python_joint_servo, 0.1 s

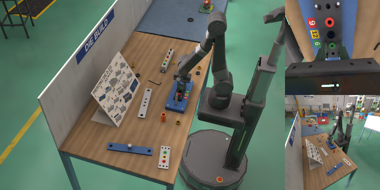R joints -11 21 127 0 32 101, 324 -15 59, 0 0 -100, 100 0 0, 32. Torso joints 475. Base. Camera 82 1444 1493, 24 -65 -72, -95 -32 -2
arm.servo_j([-0.194, 0.366, 2.218, -0.002, 0.558, 1.769])
arm.gripper.move(0.032)
torso.move(0.475)
base.move(0.000, 0.000, 0.000)

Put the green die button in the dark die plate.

arm.servo_j([-0.180, 0.287, 2.192, -0.007, 0.659, 1.751])
arm.gripper.move(0.037)
